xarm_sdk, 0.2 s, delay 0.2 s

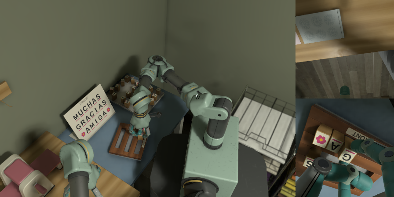R 335 -179 66, 0 0 -100, 4 100 0, 28, tips 0 27 106, 17 8 147, -18 9 147. L 412 227 248, 0 0 -100, 0 -100 0, 142, tips 0 82 147, 71 -41 147, -71 -41 147. Base. Camera 119 580 1161, 16 -66 -73, -97 -23 0
right.set_servo_cartesian([335.3, -178.9, 65.6, 180.0, 0.3, 177.9])
right.set_gripper_position(169)
right.move_thumb(0.0, 27.0, 105.9)
right.move_index(17.5, 8.2, 147.4)
right.move_middle(-17.8, 9.1, 147.2)
left.set_servo_cartesian([411.6, 226.7, 247.5, -179.9, 0.1, 0.0])
left.set_gripper_position(850)
left.move_thumb(0.0, 82.0, 146.6)
left.move_index(71.1, -41.0, 146.5)
left.move_middle(-71.1, -41.0, 146.5)
base.move(0.0, 0.0, 0.0)

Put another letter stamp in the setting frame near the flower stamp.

right.set_servo_cartesian([334.8, -181.6, 54.2, 179.9, 0.3, 177.9])
right.set_gripper_position(80)
right.move_thumb(0.0, 27.0, 105.5)
right.move_index(7.7, 7.4, 143.8)
right.move_middle(-7.1, 7.3, 143.2)
left.set_servo_cartesian([411.6, 226.8, 247.9, -179.9, 0.0, 0.0])
base.move(0.0, 0.1, 0.0)
